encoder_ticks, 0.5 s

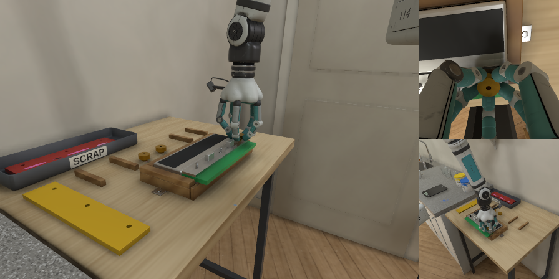R joints 34 45 120 0 16 135, 409 -238 61, 0 0 -100, -98 -18 0, 23, tips 0 -19 146, 18 -6 145, 11 15 145, -12 16 145, -20 -7 146. Torso joints 882. Base. Camera 367 396 258, 18 -93 -32, -98 -20 3
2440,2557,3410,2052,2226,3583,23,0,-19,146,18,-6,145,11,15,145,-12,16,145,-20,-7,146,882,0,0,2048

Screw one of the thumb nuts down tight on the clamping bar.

2438,2556,3408,2044,2231,3962,27,0,-22,145,19,-6,145,12,17,145,-14,17,145,-21,-7,146,882,0,0,2048
